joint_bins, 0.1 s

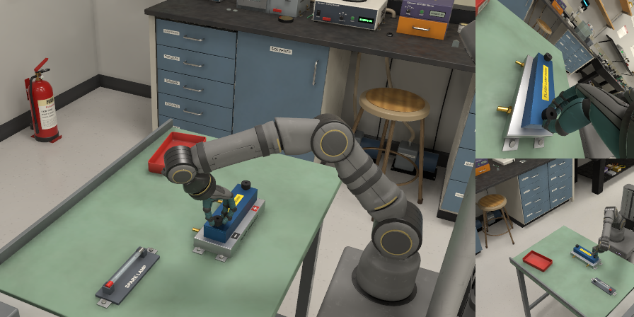R joints -6 35 24 76 -31 105 153, 455 83 84, 0 0 -100, -54 -84 0, 17, tips 12 24 105, 18 55 106, 3 53 105. Torso joints 468. Base. Camera 43 1015 842, 32 -80 -50, -92 -40 5

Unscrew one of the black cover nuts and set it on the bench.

133 113 134 150 115 106 99 7 128 128 128 128 128 128 128 128 128 128 128 128 128
